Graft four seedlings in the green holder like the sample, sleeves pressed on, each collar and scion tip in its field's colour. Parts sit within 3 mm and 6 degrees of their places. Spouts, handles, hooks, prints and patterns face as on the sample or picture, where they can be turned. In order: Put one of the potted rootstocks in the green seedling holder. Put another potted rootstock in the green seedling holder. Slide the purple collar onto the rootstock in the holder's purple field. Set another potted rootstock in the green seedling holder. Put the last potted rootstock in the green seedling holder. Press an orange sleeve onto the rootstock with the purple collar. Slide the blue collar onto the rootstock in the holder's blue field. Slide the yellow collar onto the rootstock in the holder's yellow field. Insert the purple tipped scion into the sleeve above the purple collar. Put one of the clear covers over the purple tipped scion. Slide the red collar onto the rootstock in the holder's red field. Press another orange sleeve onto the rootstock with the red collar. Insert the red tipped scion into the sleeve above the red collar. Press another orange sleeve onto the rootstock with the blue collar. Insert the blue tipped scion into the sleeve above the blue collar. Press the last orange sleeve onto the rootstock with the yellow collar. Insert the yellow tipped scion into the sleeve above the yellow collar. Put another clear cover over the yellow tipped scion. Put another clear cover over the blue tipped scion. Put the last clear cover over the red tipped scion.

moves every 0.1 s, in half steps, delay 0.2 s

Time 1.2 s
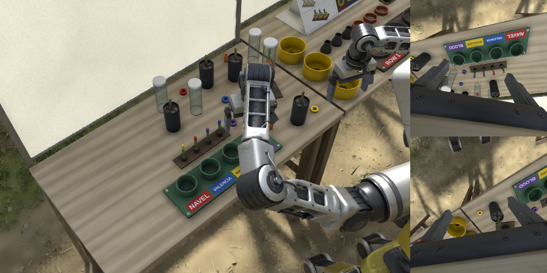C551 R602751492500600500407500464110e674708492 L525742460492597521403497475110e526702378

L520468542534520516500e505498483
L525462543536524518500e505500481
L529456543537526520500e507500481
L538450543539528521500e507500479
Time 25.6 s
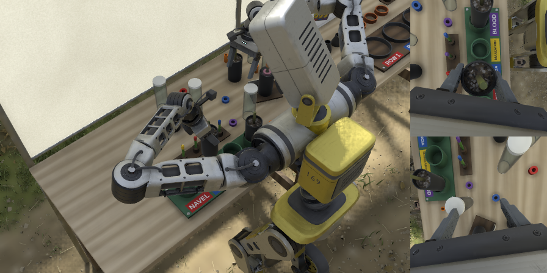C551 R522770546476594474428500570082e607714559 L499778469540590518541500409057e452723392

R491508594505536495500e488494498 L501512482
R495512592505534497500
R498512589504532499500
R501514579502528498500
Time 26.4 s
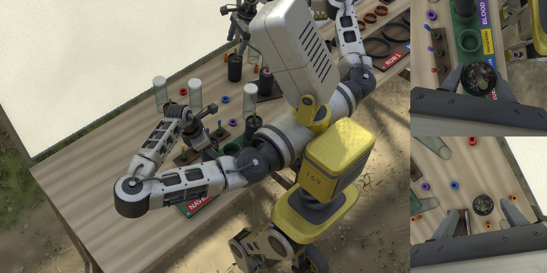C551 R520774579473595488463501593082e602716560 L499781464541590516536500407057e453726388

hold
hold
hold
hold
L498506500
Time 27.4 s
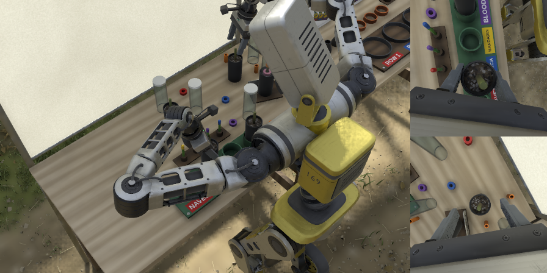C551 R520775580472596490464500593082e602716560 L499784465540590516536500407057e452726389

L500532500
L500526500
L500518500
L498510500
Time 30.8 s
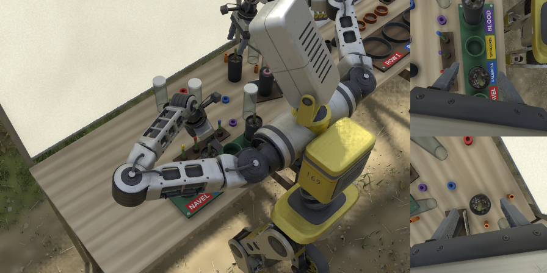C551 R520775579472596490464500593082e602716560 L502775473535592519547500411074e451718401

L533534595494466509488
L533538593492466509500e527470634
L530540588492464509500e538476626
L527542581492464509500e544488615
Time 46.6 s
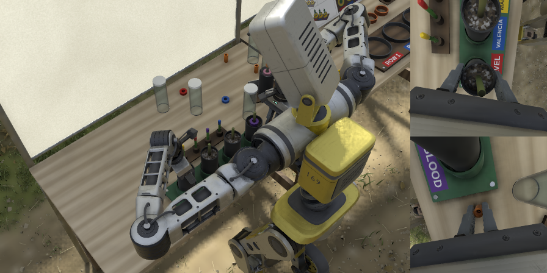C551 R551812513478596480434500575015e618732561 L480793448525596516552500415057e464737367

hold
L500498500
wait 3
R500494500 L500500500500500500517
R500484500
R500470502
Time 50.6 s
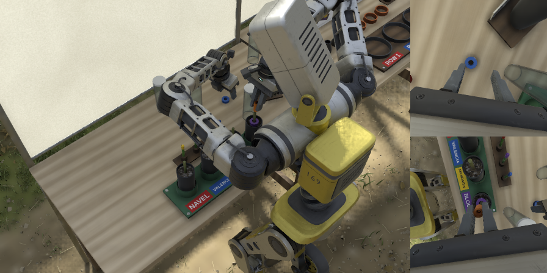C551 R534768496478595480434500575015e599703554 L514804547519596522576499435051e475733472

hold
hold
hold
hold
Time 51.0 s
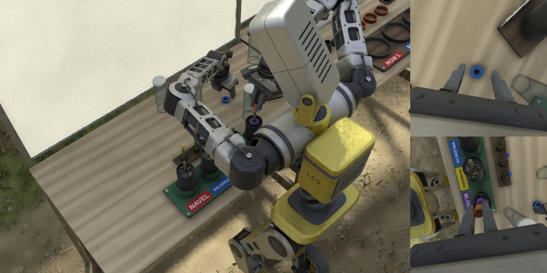C551 R534768496478595480434500575015e599703554 L513807550519596523578500437051e476734473

R498506502 L498512500
R495512503 L498522500
R495516503e496498499 L498528500
R498518502 L498524500
R500520500 L500516500
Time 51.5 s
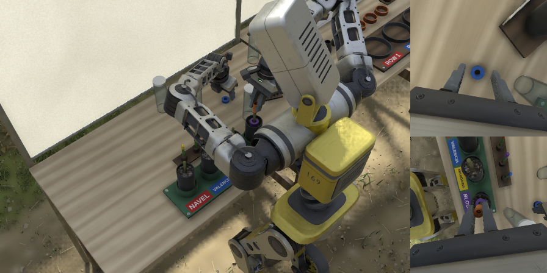C551 R533770496478595480434500575015e598703554 L512811550519596523578500437051e476736474

R502522500 L500510500500500500473
R500518500
R500514500
R500514500
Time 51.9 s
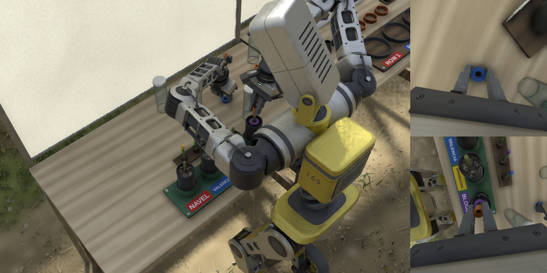C551 R533774496478595480434500575015e597704555 L512813550519596523578500437027e477738474

R500514500
R500520500 L500500500500500500497
R500524500
R500524500
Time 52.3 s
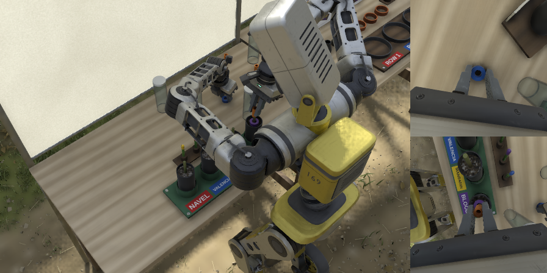C551 R533775496477595480434500575015e596705555 L512813550518596523578500437027e477738474

hold
hold
hold
hold
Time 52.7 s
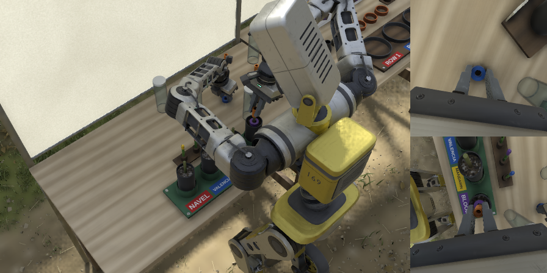C551 R533775496476595480434500575015e597705555 L512813550518596523578500437027e477738474

L498500502
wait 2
L498500502
hold
R502522500
R502512500
R502502500
R500500500
R500500500500500498517
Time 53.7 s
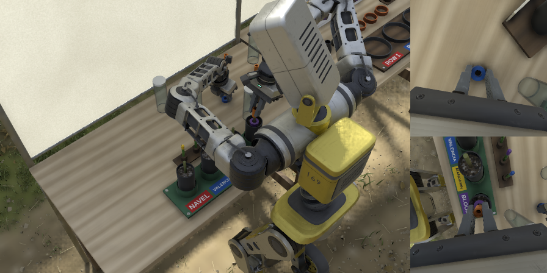C551 R533775496477595480434500575015e597705555 L512813550519596523578500437027e477738474

L500490500
L500482500
L501474494500502500500
R500498500 L503470484500506500500
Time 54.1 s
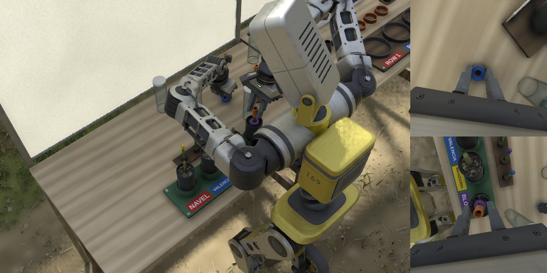C551 R533775496478595480434500575032e596705555 L512811550518596523578500437027e476737474

R500488500 L503462470500510500500e479464480
R500476502 L503458456500512500500
R500470502 L501450441500516500500
R504474503 L501448429498518500500
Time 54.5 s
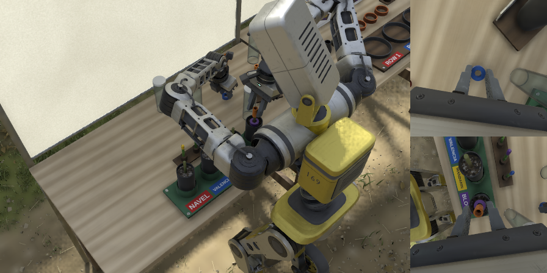C551 R533772496478595480434500575032e597705555 L513802543520595522573501431027e472730470

R514488512500498500500 L498448425498518500500
R526504525500494500500 L498450423498518500500
R544520542500492500500e565526513 L494452422500520500500
R556530554500492500500 L493454420500520500500
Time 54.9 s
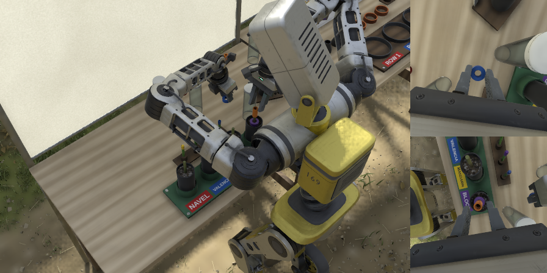C551 R536770499478595480433500574032e603706556 L512792529522596519564500423027e463722458

R565538559500492500500 L491456417498520500500
R571544564500492500509 L487460417498520500500
R572544567500492500500 L483462418498520500500
R573544565500492500508 L481464416498520498500
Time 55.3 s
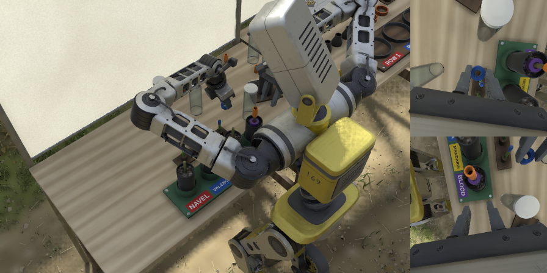C551 R549777512479595478428500570042e625717557 L510782511525596516552501415027e456717444

R573546561500492500500 L477466415498520498500
R574550559500492500500 L475466415500520500500
R574552557500492500500 L475468415500520500500e488496413
R577554551500494500500 L475470415498520500500
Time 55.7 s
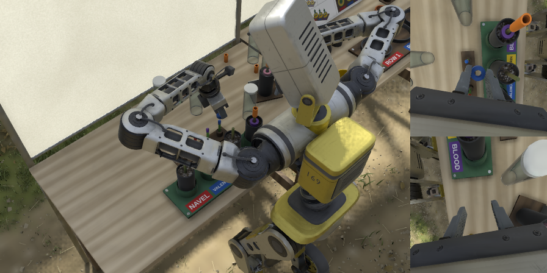C551 R565787525479595476424500565050e648731549 L506775493527595512539501408027e451716426

R580556533500496500500 L475476415498520500500
R582558519502498498500 L479482416498518500500
R575552510e553536426 L482490426498514500500
R568544507505500497500 L484496439498512500500
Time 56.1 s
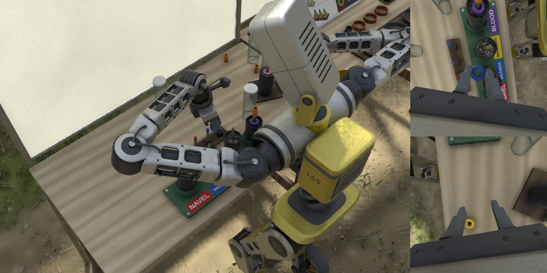C551 R584801533480595475422500563050e664740534 L501769473529595508525500403027e450718407

R550530504 L487502457498508500500
R532520501 L490504472500506500500
R516510503500500498500 L494504487
hold
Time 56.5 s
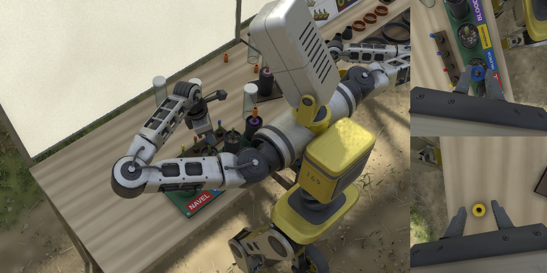C551 R593807533481595477422500563050e671744522 L498769465529595506520500402027e451721396

L500500500498500502500
hold
hold
R498510500 L500506502
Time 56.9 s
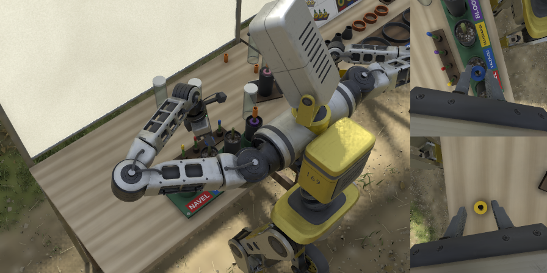C551 R594807534481595477422500563050e671744522 L498769464529596505519500402027e451721396

R496522499 L500514502502500500500
R496526499 L502522502
R498524500 L500526500
R500516498 L500534500
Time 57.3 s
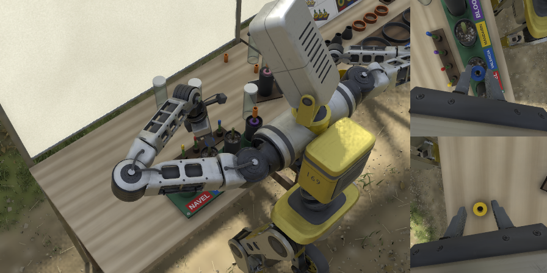C551 R594811534481595477422500563050e670743523 L498772464529596506519501402027e451722396

R500508500500500500474e497490506 L500542500e498508500
R500504500 L500546500
L500542500
L500528500
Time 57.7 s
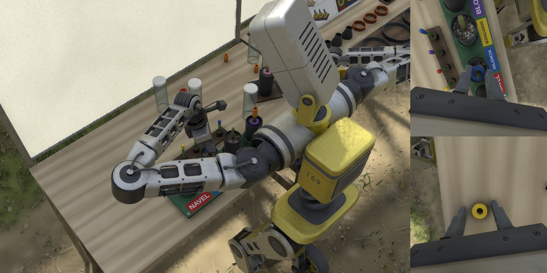C551 R593813533481595477422500563027e670742525 L498780464529596506519500402027e450725397

L500516500
hold
hold
hold
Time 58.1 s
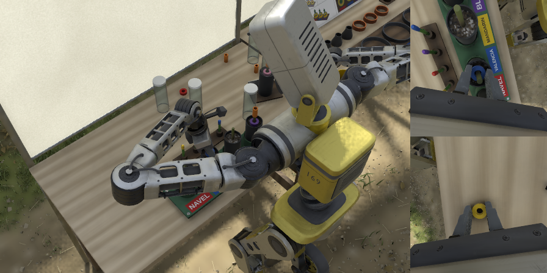C551 R594813533481595477422500563027e670742524 L498785464529596506519501402027e450726397

hold
hold
L502500500
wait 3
R500490500 L500500500500500500511
R498476500
R488468498
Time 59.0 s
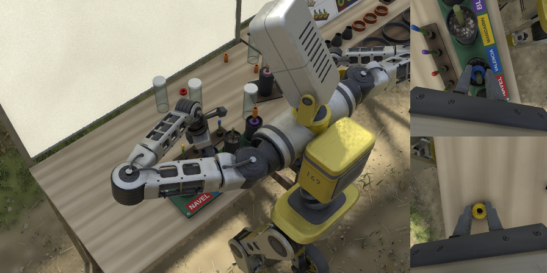C551 R594813533482595477422500563027e670742524 L498785464529596506519501402028e450726397

R476464496 L500498500
R457456493 L500486500
R439450488 L500472500
R426444484 L500456500
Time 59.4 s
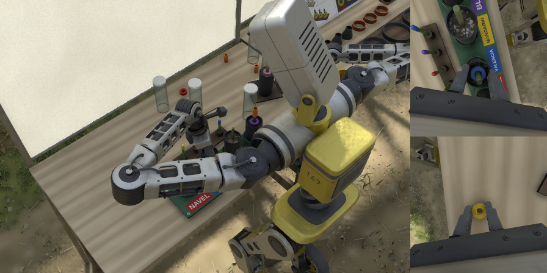C551 R590806533482596477422500563027e668741528 L499784464529596506519501402038e450726397

R418440481 L500446502500500498500
R415440476 L499448508501500496500
R415442474 L499458518501500494500
R415444472 L497470542502500490500e497482532
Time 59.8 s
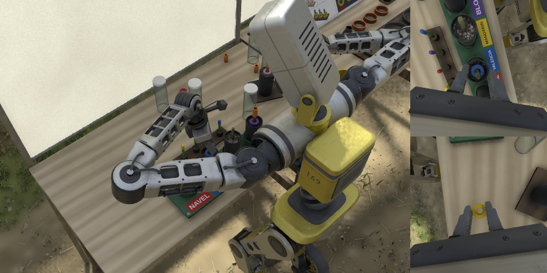C551 R572792528482596477422501563027e653734545 L498773465530595507520501402038e451723396

R416446470e403444551 L496482564502500486495e496484552
R416446468 L493504580503500482500e492498562
R415448464 L492528584503500480494
R415450460 L493554580503500480500
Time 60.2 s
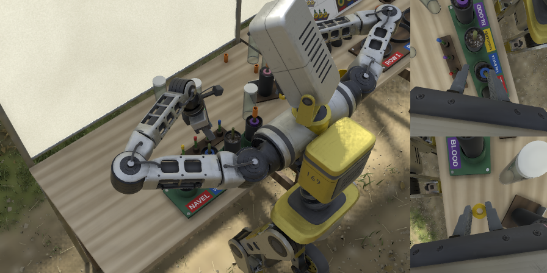C551 R556781523482596477422500563027e632723556 L498769475537593508519500402033e449720406

R416452456 L494572572505500483500
R419458450e395450497 L495578556505500485500
R420464442 L496572540504500487500
R424472435 L498554526504498490500
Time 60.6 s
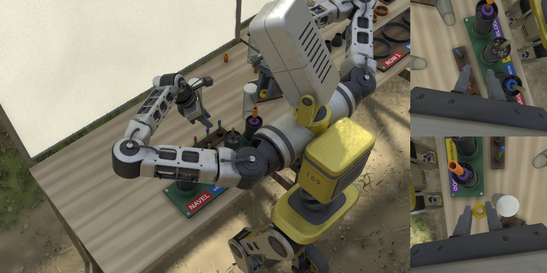C551 R536770512482596477422501563027e609712558 L496783493551586509519500402030e448728419

R431484426 L500536514501498492500
R441498415 L499518506
R452508411e409472461
R465514415
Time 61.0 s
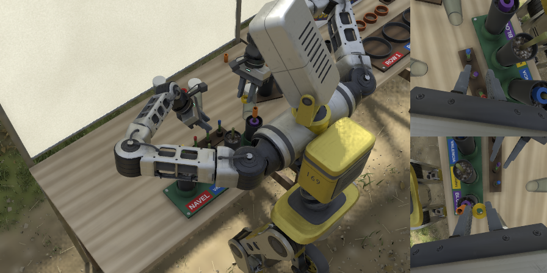C551 R522766499482596477422501563027e587705553 L496791496556582511520499402030e448734422

R475514427
R484510447
R492506464
R497504483
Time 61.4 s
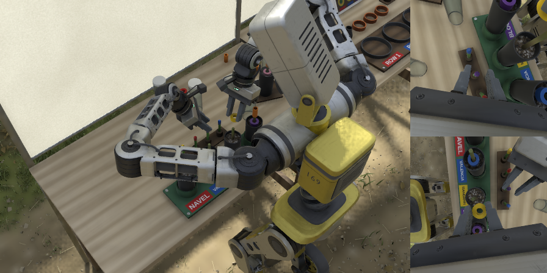C551 R515768482482596477422500563027e573701545 L496791496556582511520500402030e448734422

hold
hold
hold
R502506500 L502514500
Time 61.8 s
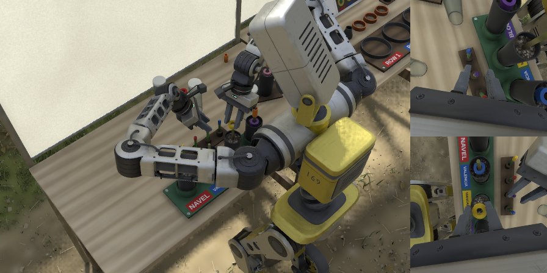C551 R514769478481595477422500563027e571701544 L496791496556582511520500402030e448733422

R502514500 L502528500
R502520500 L502532500
R502526500 L502528500
R502536500 L500520500
